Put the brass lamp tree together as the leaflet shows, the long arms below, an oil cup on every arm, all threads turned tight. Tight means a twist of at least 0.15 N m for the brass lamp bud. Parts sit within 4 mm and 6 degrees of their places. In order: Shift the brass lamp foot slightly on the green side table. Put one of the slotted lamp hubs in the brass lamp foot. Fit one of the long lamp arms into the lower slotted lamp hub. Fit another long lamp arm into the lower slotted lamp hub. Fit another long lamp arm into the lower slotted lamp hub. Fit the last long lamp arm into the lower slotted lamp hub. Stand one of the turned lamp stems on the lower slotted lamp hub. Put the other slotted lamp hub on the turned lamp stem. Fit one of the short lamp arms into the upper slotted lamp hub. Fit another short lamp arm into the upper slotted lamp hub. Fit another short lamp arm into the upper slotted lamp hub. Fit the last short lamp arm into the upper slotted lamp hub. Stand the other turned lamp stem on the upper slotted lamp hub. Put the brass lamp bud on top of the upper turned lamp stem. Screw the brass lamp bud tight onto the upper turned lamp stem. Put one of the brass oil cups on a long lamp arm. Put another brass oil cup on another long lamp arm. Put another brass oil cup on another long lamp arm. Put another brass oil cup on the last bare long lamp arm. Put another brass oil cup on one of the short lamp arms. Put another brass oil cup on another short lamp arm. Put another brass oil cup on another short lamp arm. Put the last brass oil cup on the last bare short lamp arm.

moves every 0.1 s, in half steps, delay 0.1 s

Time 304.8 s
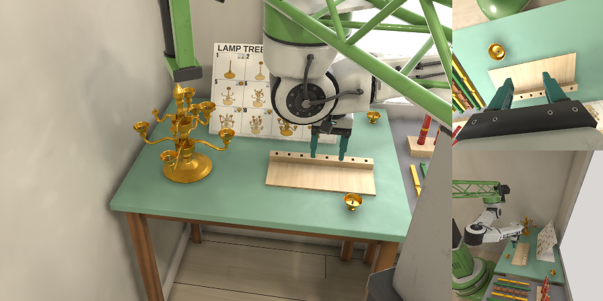C536 R562665460499600500402499521060e625579412

R562560424
R539558449
R520548475
R506528492
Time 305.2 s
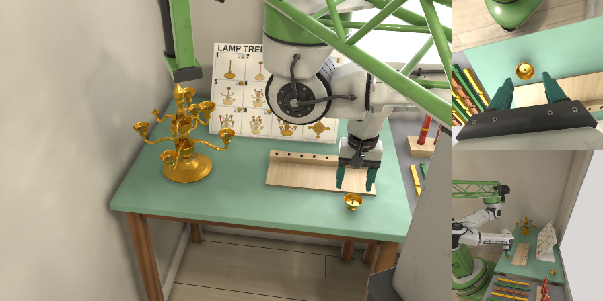C536 R575678445500600500402500521060e622579389

R501510498
hold
hold
hold
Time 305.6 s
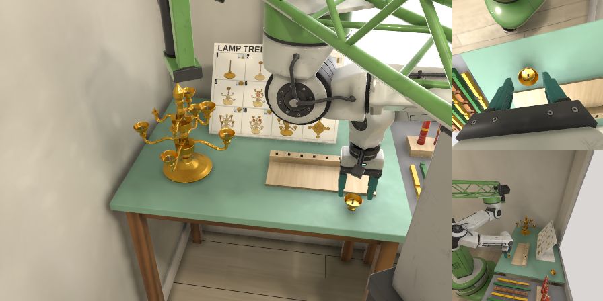C536 R576681444500600500402500521060e622582388

R499516502e502522501
R499532502
R499538502
R500530500
